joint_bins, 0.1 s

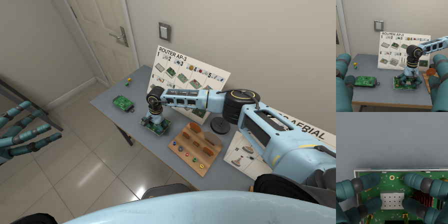R joints 69 13 -93 75 -98 74 -164, 445 18 863, -14 13 -98, 69 72 0, 26, tips 19 -21 109, 19 21 109, -19 21 108, -19 -21 109. L joints -27 16 59 140 -64 77 -134, 339 303 1181, 71 -70 -7, -70 -71 7, 112, tips 19 66 131, 19 -66 131, -19 -66 131, -19 66 131. Torso joints 765. Base. Camera 124 -9 1455, 57 -8 -81, -14 -99 0

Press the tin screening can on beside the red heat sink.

132 141 132 153 118 130 159 39 128 130 128 128 126 128 128 126 128 128 130 128 128 128 128 128 128 128 128 255 128 128 128 128 128 128 128 128 128 128 128 128 128 128 128 128
